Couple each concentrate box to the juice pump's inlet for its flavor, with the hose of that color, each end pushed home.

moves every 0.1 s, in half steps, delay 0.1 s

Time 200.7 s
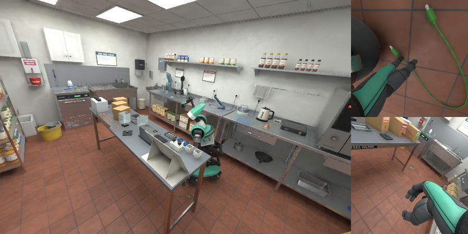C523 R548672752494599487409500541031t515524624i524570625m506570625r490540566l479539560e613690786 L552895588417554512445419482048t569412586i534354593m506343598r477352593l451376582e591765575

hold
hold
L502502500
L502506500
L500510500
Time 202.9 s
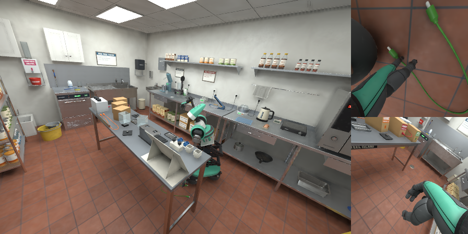C523 R548672752494599487409500541031t515524624i524570625m506570625r490540566l479539560e612690786 L553900588417555512444419482048t569412586i534354593m506344599r477352593l451376582e586770587

L506496499500494502500
L508498501500494502500
L512500499500494500500m500497496
L512500497
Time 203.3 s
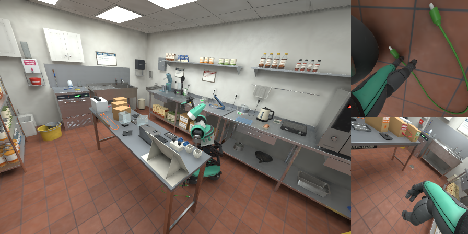C523 R548672752494599487409500541031t515524624i524570625m506570625r490540566l479539560e612690786 L554900588417554508445419480047t569412586i534354593m505346601r477352593l451376582e588769585

L512500497500498500500
L510500499
hold
hold
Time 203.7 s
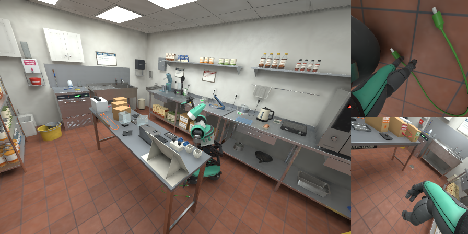C523 R548672752494599487409500541031t515524624i524570625m506570625r490540566l479539560e612690786 L556900588417555507445419479048t569412586i534354593m505344599r477352593l451376582e589769584

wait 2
Lt499499499i499501501
Lt496493495i496501502r501500501
Lt494489491i494502503r502501502l503500501
Lt489487491i494502503m499502502r504503504l506500502
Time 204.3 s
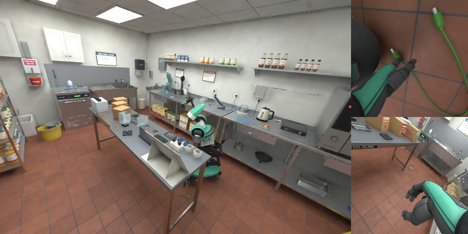C523 R548672752494599487409500541031t515524624i524570625m506570625r490540566l479539560e612690786 L556900588417555507445419479044t567408583i532354594m505344599r478352593l451376582e589769584

Lt493492493r504502503l508501503
Lt492495497r503502502l506501502
Lm500499498
Li499500500l501500500
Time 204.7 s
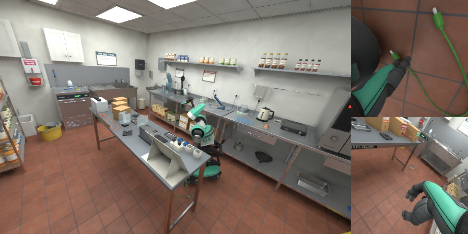C523 R548672752494599487409500541031t515524624i524570625m506570625r490540566l479539560e612690786 L556900588417555507445419479030t557397575i528356597m504349605r482355597l459377585e589769584

Lm500500499
L500498500i498501500
L500496500i499500500m500500499
L500494500m500496495
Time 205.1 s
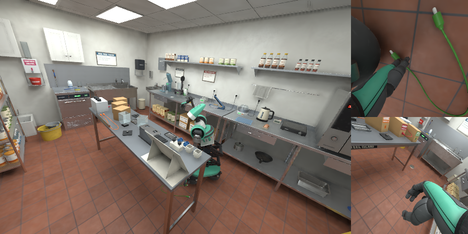C523 R548672752494599487409500541031t515524624i524570625m506570625r490540566l479539560e612690786 L556900588416555507445419479027t555396575i526357597m504351608r482355597l460377585e589769584

L500492498
L500490500
L500488500
L502488500
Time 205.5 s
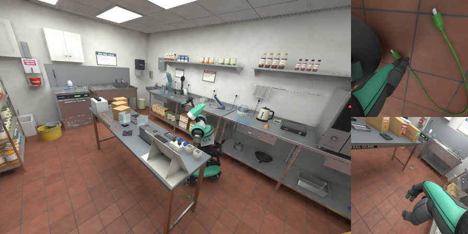C523 R548672752494599487409500541031t515524624i524570625m506570625r490540566l479539560e612690786 L556898588417555507445419479028t555396575i526356596m504350607r482355597l460377585e590768580

L500488500
L500492500
hold
hold
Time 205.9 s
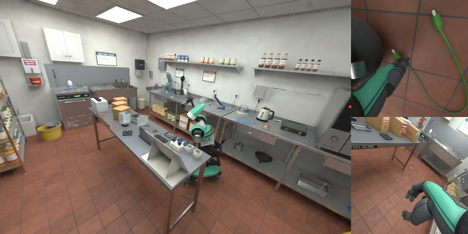C523 R548672752494599487409500541031t515524624i524570625m506570625r490540566l479539560e612690786 L556896588417555507445419479028t555396575i526356596m504350607r482355597l460377585e592766576

hold
Lt501500500i501500500
Lt504502501i503499499m501496495
Lt509506504i505499498m501495494r498499499l499500500
Lt510511508i506498497m501494492r497498497l496499499
Lt507510508i505498497m501494492r495497497l493499498
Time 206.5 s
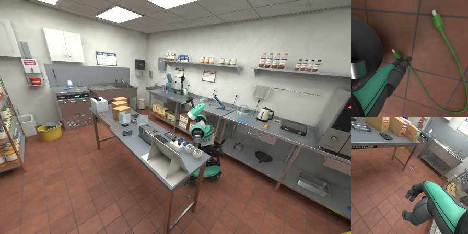C523 R548672752494599487409500541031t515524624i524570625m506570625r490540566l479539560e612690786 L556896588417555507445419479033t561400577i530355595m505348605r481355597l459377585e593766576

Lt504507505l492499497
Lt503505504
Lt502504503
Lt502503502
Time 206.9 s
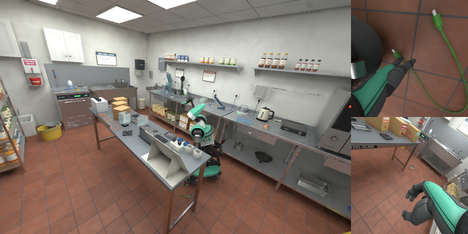C523 R548672752494599487409500541031t515524624i524570625m506570625r490540566l479539560e612690786 L556896588417555507445419479045t567410585i534353593m506346602r477352594l451376582e593766576

L502498500t502502501
L506496501502500500500
L508496501
L510496501502500500500
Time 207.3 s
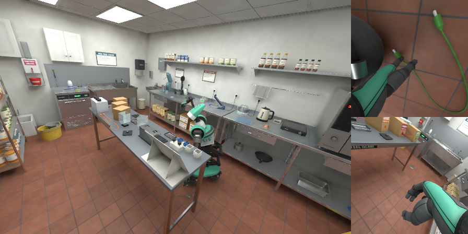C523 R548672752494599487409500541031t515524624i524570625m506570625r490540566l479539560e612690786 L557896588417555507445419478047t569412587i534353593m506346602r477352594l451376582e593766576

L512498501
L514498501502500500500
L514500501502500502500
L512500501502498502500
